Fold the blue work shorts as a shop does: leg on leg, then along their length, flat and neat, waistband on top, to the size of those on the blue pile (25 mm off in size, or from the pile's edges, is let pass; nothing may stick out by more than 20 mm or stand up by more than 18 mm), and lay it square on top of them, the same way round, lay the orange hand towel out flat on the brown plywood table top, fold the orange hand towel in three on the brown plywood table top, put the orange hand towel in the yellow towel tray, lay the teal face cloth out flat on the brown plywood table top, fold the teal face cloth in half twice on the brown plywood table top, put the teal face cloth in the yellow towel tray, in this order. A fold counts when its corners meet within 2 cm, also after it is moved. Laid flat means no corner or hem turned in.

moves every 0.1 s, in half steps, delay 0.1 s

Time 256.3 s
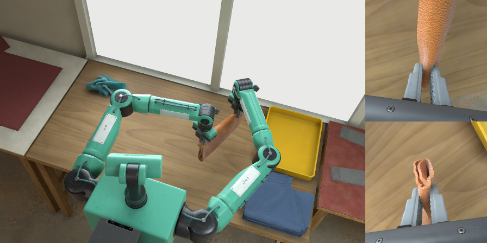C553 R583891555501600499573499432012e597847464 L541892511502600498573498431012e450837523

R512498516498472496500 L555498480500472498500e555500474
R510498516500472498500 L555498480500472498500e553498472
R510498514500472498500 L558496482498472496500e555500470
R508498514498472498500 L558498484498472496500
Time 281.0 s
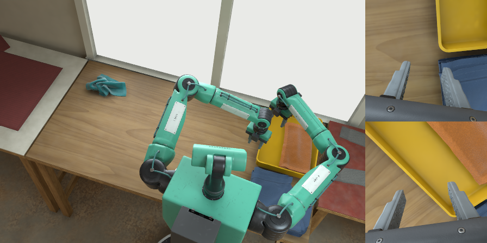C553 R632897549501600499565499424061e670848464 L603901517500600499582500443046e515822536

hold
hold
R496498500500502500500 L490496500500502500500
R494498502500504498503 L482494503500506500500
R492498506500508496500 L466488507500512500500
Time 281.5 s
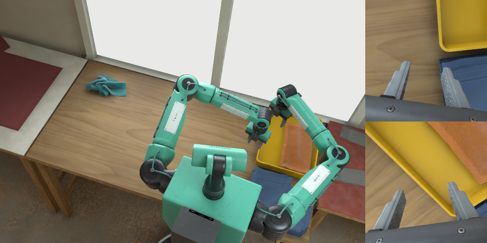C553 R632897550501600499564499423064e670848464 L601901517500600499581500442046e513822536

R488500512502514494504 L450484511500516500497
R484504516502520492500 L432478516502522500500e436490514
R483506521500522490504 L418476518502528500500e422486512
R481508521500524488500 L413474521500530500500e412490513
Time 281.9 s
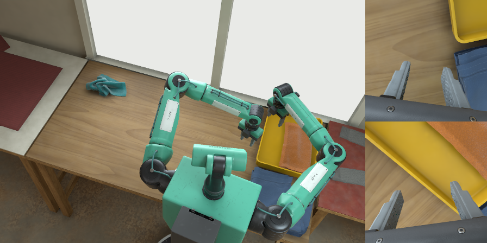C553 R630898553506600499553496416072e666847468 L588897520500600501571500429046e500819538

R481508521500524488505 L411476521498530500500e412494509
R485510520500524490500 L413480521500530502500e412500507
R487512518500524490505 L415484520500530502500e414504502
R485514518500524490500 L417484520500530500500
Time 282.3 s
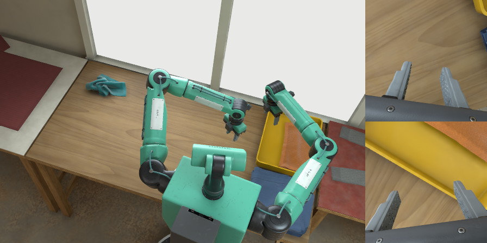C553 R626901558513599497537492407082e659847474 L570893525500600500553500415043e480818540

R485514518500524488504 L413486521500530500497
R487514518502524488500 L412492519500530502500
R487514518502524488504 L414496518500530502500
R489518518502522486500 L415498520500528500500e411516483
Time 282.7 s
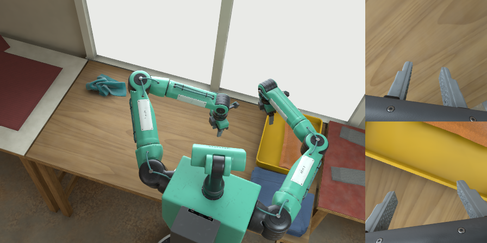C553 R623904562521598494519490402090e650848480 L551891529500600500533500406040e460821538

R491518518504522484504 L415498520500526500500e411514477
R490520516506522484500 L412498519500526502500e413520474
R490522516504522484504 L414498518500526502497e415522470
R491526518504522484500 L415498520500526500500e417522464
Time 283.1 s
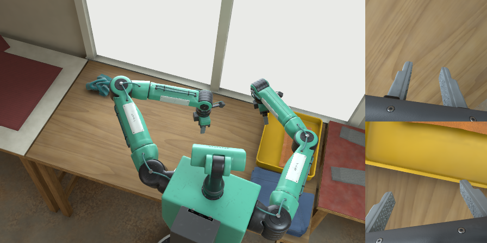C553 R621909567531595492501491400098e641850485 L533891533500600500514500401037e440825531

R493528518503524482503 L415498520500528500500
R492530516506522484500 L415498520500528500500
R492530514506522484503 L416498518500526502500
R494526512504518486500 L428498514502522502500
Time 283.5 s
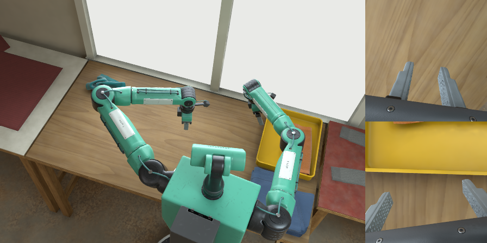C553 R619916571541591489483495402104e629854490 L514892538501600500494500400037e422831522

R496520508502514490500 L444498512502518502500
R498512504502510494500 L464498507500512502500
R500506502502506496500 L480498503500506500500
L492498500500502500500
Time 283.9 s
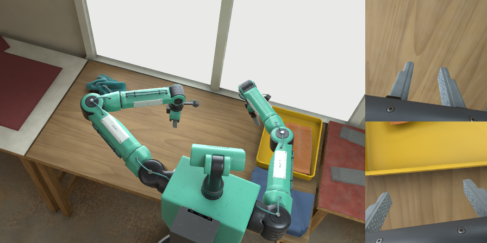C553 R618919573545588486475497403104e621856492 L505892540501600500484500401037e415835516

R500500496
hold
hold
hold
hold
